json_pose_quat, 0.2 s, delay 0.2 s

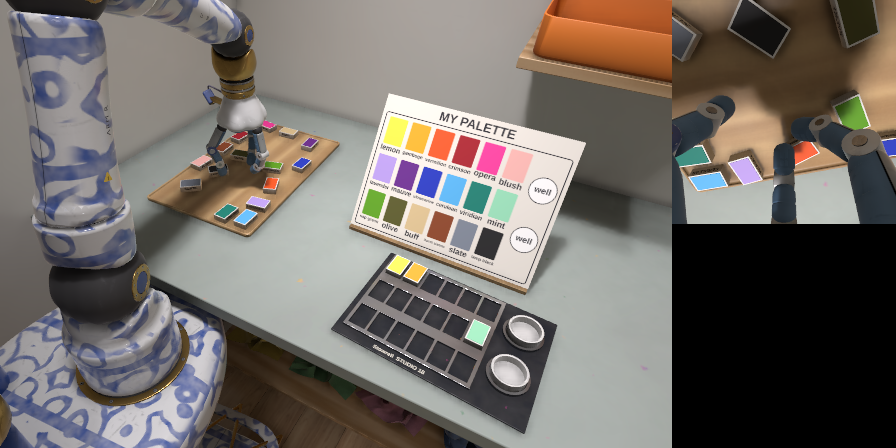R 450 20 54, 2 -2 -100, 68 -73 3, 39, tips 0 -51 148, 13 8 146, -13 8 147. Base. Camera -199 -407 540, 72 26 -64, 37 -93 4
{"arm": {"position": [0.450, 0.020, 0.054], "rotation": [0.012, 0.931, 0.365, 0.006], "gripper": 0.039, "thumb": [0.000, -0.051, 0.148], "index": [0.013, 0.008, 0.146], "middle": [-0.013, 0.008, 0.147]}, "base": [0.000, 0.000, 0.000]}

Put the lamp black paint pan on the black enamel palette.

{"arm": {"position": [0.468, 0.080, 0.043], "rotation": [0.003, 0.947, 0.320, 0.003]}}
